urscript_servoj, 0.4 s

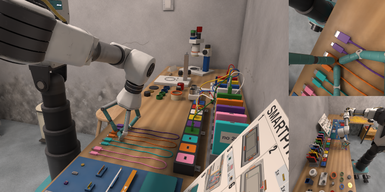R joints 83 45 -109 127 90 -76 84, 339 -127 -14, -34 2 -94, 94 -7 -34, 11, tips 0 -12 167, 11 6 167, -11 6 167. Torso joints 376. Base. Camera 611 -766 409, -23 90 -36, 97 25 -1
servoj([1.4445, 0.7892, -1.8975, 2.2111, 1.5682, -1.3215, 1.4672])
rq_move(238)
set_thumb([0.000, -0.012, 0.167])
set_index([0.011, 0.006, 0.167])
set_middle([-0.011, 0.006, 0.167])
set_torso([0.376])
set_base([0.000, 0.000, 0.0000])

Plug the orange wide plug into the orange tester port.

servoj([1.4220, 0.7815, -1.9069, 2.1915, 1.5466, -1.3082, 1.4599])
